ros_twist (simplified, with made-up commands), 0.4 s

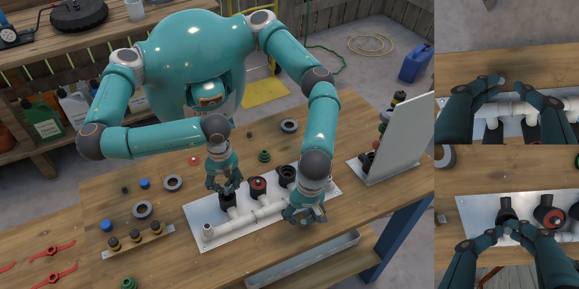R 484 -88 945, 2 2 -100, 0 100 2, 6, tips 0 -12 145, 12 9 146, -12 13 147. L 635 70 899, -1 -3 -100, -12 -99 3, 22, tips 0 20 145, 12 -19 147, -12 -19 146. Base. Camera 1012 -249 1725, -65 19 -73, 37 93 -9

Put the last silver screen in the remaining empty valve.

right_twist: {linear: {x: 0.000, y: 0.000, z: -0.042}, angular: {x: 0.03, y: -0.03, z: 0.00}}
right_gripper: {position: 0.000}
right_thumb: {thumb_x: 0.000, thumb_y: 0.000, thumb_z: 0.000}
right_index: {index_x: 0.000, index_y: 0.000, index_z: 0.000}
right_middle: {middle_x: 0.000, middle_y: 0.000, middle_z: 0.000}
left_twist: {linear: {x: 0.001, y: 0.023, z: -0.016}, angular: {x: 0.00, y: 0.00, z: 0.00}}
left_gripper: {position: 0.016}
left_thumb: {thumb_x: 0.000, thumb_y: 0.000, thumb_z: 0.000}
left_index: {index_x: 0.000, index_y: 0.002, index_z: 0.001}
left_middle: {middle_x: 0.000, middle_y: 0.000, middle_z: 0.000}
cmd_vel: {linear: {x: 0.000, y: 0.000}, angular: {z: 0.000}}
